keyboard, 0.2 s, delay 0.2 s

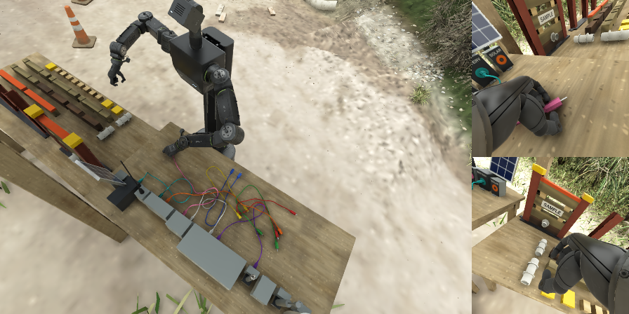R -628 1011 1111, 20 97 -16, -63 0 -77, 15, tips 14 20 91, 14 59 92, 6 37 62, -8 34 56, -18 33 50. L -291 1183 749, -13 94 32, 92 0 39, 13, tips 14 -21 91, 14 -58 92, 5 -37 62, -8 -34 55, -18 -33 50. Base. Camera 1182, 8 85 52, 100 -9 0

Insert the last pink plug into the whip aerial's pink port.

R> x1 L> x8 index 0 3 0
